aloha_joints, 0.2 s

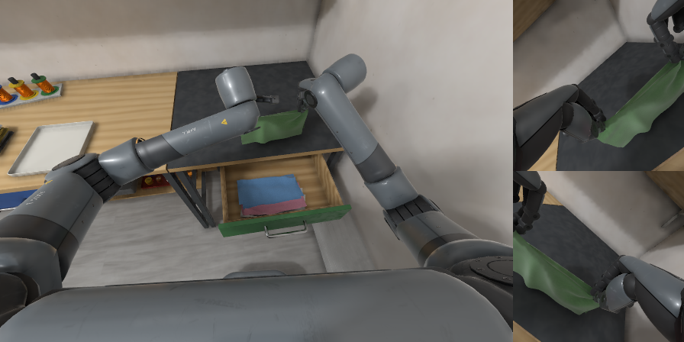R joints 28 31 -20 106 25 -79 24, 644 -185 951, 8 1 -100, 98 19 8, 0, tips 15 45 121, 24 50 125, 6 55 122, -14 43 56. L joints 53 32 -58 103 22 -85 72, 618 9 952, 9 0 -100, -100 -3 -9, 0, tips 17 -42 122, 24 -54 125, 6 -51 123, -14 -43 56. Torso joints 648. Base. Head -3 57. Camera 119 -4 1389, 54 -3 -84, -5 -100 0
[0.922, 0.564, -1.013, 1.802, 0.387, -1.487, 1.263, 0.00, 0.017, -0.042, 0.122, 0.024, -0.054, 0.125, 0.006, -0.051, 0.123, -0.014, -0.043, 0.056, 0.492, 0.533, -0.347, 1.845, 0.445, -1.376, 0.411, 0.00, 0.015, 0.045, 0.121, 0.024, 0.050, 0.125, 0.006, 0.055, 0.122, -0.014, 0.043, 0.056, 0.648, 0.000, 0.000, 0.000, -0.051, 1.000]

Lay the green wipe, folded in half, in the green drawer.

[0.874, 0.622, -1.028, 1.937, 0.348, -1.529, 1.312, 0.00, 0.021, -0.067, 0.110, 0.023, -0.036, 0.117, 0.006, -0.040, 0.117, -0.013, -0.042, 0.057, 0.409, 0.539, -0.352, 1.973, 0.398, -1.397, 0.447, 0.00, 0.021, 0.068, 0.109, 0.022, 0.032, 0.117, 0.006, 0.047, 0.118, -0.013, 0.043, 0.056, 0.648, 0.000, 0.000, 0.000, -0.050, 1.000]
